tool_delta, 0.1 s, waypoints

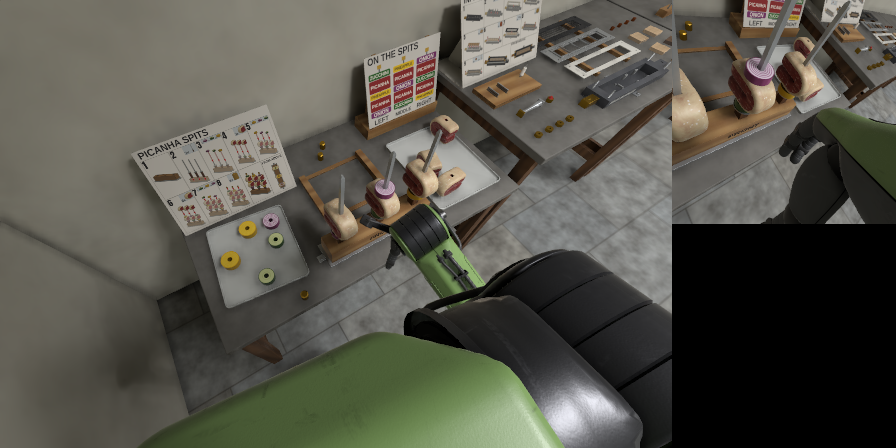R 139 610 281, -14 98 -15, 50 20 84, 72, tips 15 3 124, 24 90 126, 6 90 125, -10 40 66. Base. Camera 894, 0 87 50, 100 0 0

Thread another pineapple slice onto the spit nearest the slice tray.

R500500500500500500500t500500500i500500500m500500500r500500500 B500500539
